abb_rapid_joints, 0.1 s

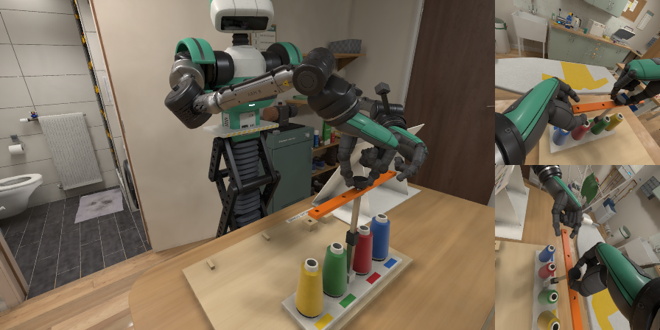R joints 67 26 -47 58 78 -74 -39, 624 -148 271, 0 0 -100, 53 85 0, 12, tips 15 27 124, 15 63 126, 6 45 63, -10 43 56, -22 42 50. L joints 60 28 -67 76 70 -28 58, 620 -28 252, 2 -82 -58, -100 -3 0, 16, tips 15 -26 125, 15 -71 125, 6 -44 74, -10 -40 66, -21 -39 60. Torso joints 428. Base. Camera 842 -545 464, -78 51 -36, 56 83 -5
T_ROB_R: MoveAbsJ [67.1,26.1,-47.4,58.0,77.6,-74.2,-38.6], vmax, fine, tool0;
T_ROB_R: g_MoveTo 12.3;
T_ROB_R: Set_thumb [15.1,26.8,124.2];
T_ROB_R: Set_index [15.1,63.4,125.5];
T_ROB_R: Set_middle [6.2,44.7,62.9];
T_ROB_R: Set_ring [-10.1,43.2,55.8];
T_ROB_R: Set_little [-22.1,41.8,50.4];
T_ROB_L: MoveAbsJ [59.6,28.3,-67.0,75.7,70.0,-27.8,58.5], vmax, fine, tool0;
T_ROB_L: g_MoveTo 16.2;
T_ROB_L: Set_thumb [15.3,-26.0,124.7];
T_ROB_L: Set_index [15.2,-70.9,125.1];
T_ROB_L: Set_middle [6.2,-43.6,74.0];
T_ROB_L: Set_ring [-9.8,-40.3,66.0];
T_ROB_L: Set_little [-21.3,-39.3,59.9];
Set_torso [428.2];
Set_base [0.0,0.0,0.0];

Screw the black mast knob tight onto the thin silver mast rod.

T_ROB_R: MoveAbsJ [67.1,26.1,-47.4,57.8,77.5,-74.2,-38.7], vmax, fine, tool0;
T_ROB_R: g_MoveTo 0.0;
T_ROB_R: Set_thumb [16.8,40.9,120.9];
T_ROB_R: Set_index [17.4,49.2,121.3];
T_ROB_R: Set_middle [6.1,44.7,62.9];
T_ROB_R: Set_ring [-10.4,42.5,56.2];
T_ROB_R: Set_little [-21.8,41.8,50.3];
T_ROB_L: MoveAbsJ [59.5,28.5,-67.0,76.1,69.5,-27.9,59.0], vmax, fine, tool0;
T_ROB_L: g_MoveTo 10.0;
T_ROB_L: Set_thumb [15.3,-31.0,124.7];
T_ROB_L: Set_index [15.2,-66.7,125.7];
T_ROB_L: Set_middle [6.2,-43.7,74.1];
T_ROB_L: Set_ring [-9.8,-40.3,66.1];
T_ROB_L: Set_little [-21.1,-39.3,60.0];
Set_base [0.2,-0.1,0.0];
